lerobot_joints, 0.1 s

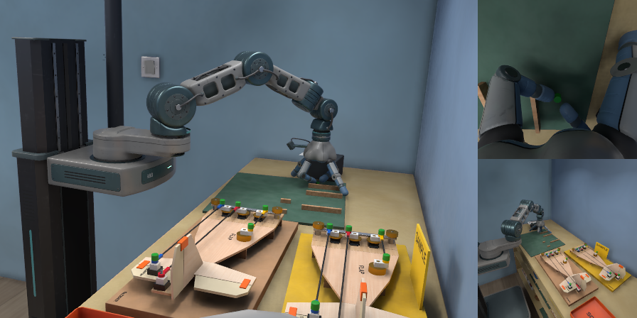R joints -4 -42 60 63 1 57 -7, 576 378 802, 1 0 -100, 60 80 0, 20, tips 0 -20 128, 124 0 138, 0 19 127, -125 0 137. Torso joints 576. Base. Camera 848 -1126 1254, -34 91 -24, 93 35 4
{"j1.pos": -4.3, "j2.pos": -42.1, "j3.pos": 60.0, "j4.pos": 62.8, "j5.pos": 0.6, "j6.pos": 57.1, "j7.pos": -7.5, "grip.pos": 12, "thumb_x.pos": 0.0, "thumb_y.pos": -19.6, "thumb_z.pos": 127.7, "index_x.pos": 123.8, "index_y.pos": 0.0, "index_z.pos": 137.8, "middle_x.pos": 0.0, "middle_y.pos": 19.2, "middle_z.pos": 127.0, "ring_x.pos": -125.0, "ring_y.pos": 0.0, "ring_z.pos": 137.2, "t1.pos": 575.5, "forward.pos": 0.0, "left.pos": 0.0, "turn_left.pos": 0.0}

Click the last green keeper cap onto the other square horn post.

{"j1.pos": -4.2, "j2.pos": -41.9, "j3.pos": 60.1, "j4.pos": 62.7, "j5.pos": -0.1, "j6.pos": 57.1, "j7.pos": -7.3, "grip.pos": 11, "thumb_x.pos": 0.0, "thumb_y.pos": -17.1, "thumb_z.pos": 127.7, "index_x.pos": 123.4, "index_y.pos": 0.0, "index_z.pos": 138.4, "middle_x.pos": 0.0, "middle_y.pos": 16.8, "middle_z.pos": 127.5, "ring_x.pos": -125.5, "ring_y.pos": 0.0, "ring_z.pos": 136.6, "t1.pos": 575.4, "forward.pos": 0.1, "left.pos": 0.0, "turn_left.pos": 0.0}
